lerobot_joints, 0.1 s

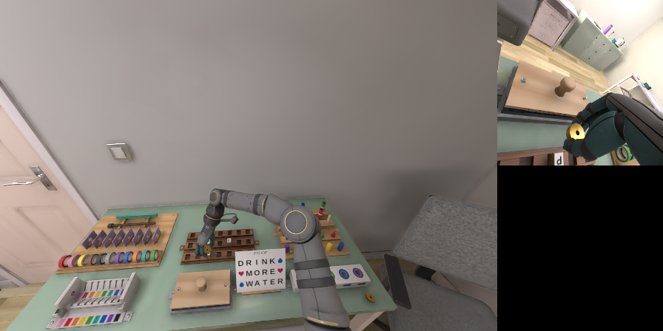R joints 10 61 61 76 -15 74 -98, 412 276 100, 0 0 -100, -76 65 0, 19, tips 13 24 104, 18 55 106, 3 56 105. Torso joints 509. Base. Camera 29 151 723, 84 -8 -53, -9 -100 0
{"j1.pos": 9.6, "j2.pos": 61.2, "j3.pos": 60.9, "j4.pos": 76.3, "j5.pos": -14.6, "j6.pos": 74.0, "j7.pos": -97.8, "grip.pos": 24, "thumb_x.pos": 13.1, "thumb_y.pos": 23.7, "thumb_z.pos": 104.4, "index_x.pos": 17.8, "index_y.pos": 55.2, "index_z.pos": 105.5, "middle_x.pos": 3.2, "middle_y.pos": 56.1, "middle_z.pos": 104.7, "t1.pos": 508.8, "forward.pos": 0.0, "left.pos": 0.0, "turn_left.pos": 0.0}

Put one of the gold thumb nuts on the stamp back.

{"j1.pos": -4.8, "j2.pos": 65.3, "j3.pos": 62.1, "j4.pos": 68.8, "j5.pos": -19.8, "j6.pos": 86.3, "j7.pos": -108.7, "grip.pos": 5, "thumb_x.pos": 15.0, "thumb_y.pos": 40.8, "thumb_z.pos": 99.3, "index_x.pos": 17.2, "index_y.pos": 43.5, "index_z.pos": 102.2, "middle_x.pos": 3.6, "middle_y.pos": 51.5, "middle_z.pos": 103.3, "t1.pos": 508.8, "forward.pos": 0.0, "left.pos": 0.0, "turn_left.pos": 0.0}
